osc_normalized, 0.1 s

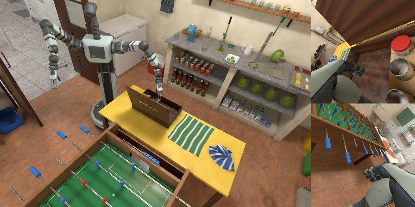R 518 -247 319, 0 0 -100, 100 0 0, 81, tips 13 -10 103, 18 89 104, 3 90 105, -11 90 102. L 393 607 145, 0 0 -100, -96 -28 0, 71, tips 12 3 104, 20 -81 106, 5 -82 105, -8 -34 55. Base. Camera 1640 478 1281, -70 7 -71, 1 100 8

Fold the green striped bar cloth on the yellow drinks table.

[0.000, 0.000, 0.000, 0.000, 0.000, 0.000, -1.00, 0.000, 0.000, 0.000, 0.000, 0.000, 0.000, 0.000, 0.000, 0.000, 0.000, 0.000, 0.000, 0.000, 0.000, 0.000, 0.000, 0.000, 0.000, -0.78, 0.000, 0.000, 0.000, 0.000, 0.000, 0.000, 0.000, 0.000, 0.000, 0.000, 0.000, 0.000, -0.150, 0.133, -0.047]
